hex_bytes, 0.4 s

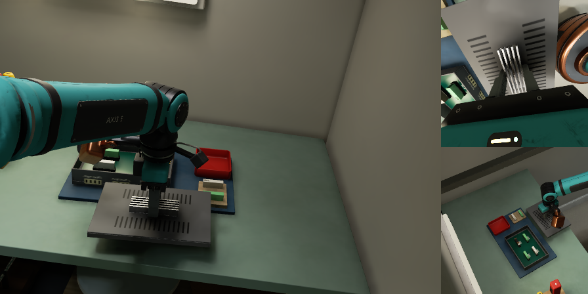R -66 576 745, 0 100 0, 1 0 -100, 33. Camera 653, 6 49 87, 99 -12 0

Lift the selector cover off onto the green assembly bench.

80980E9A9800800800FF9
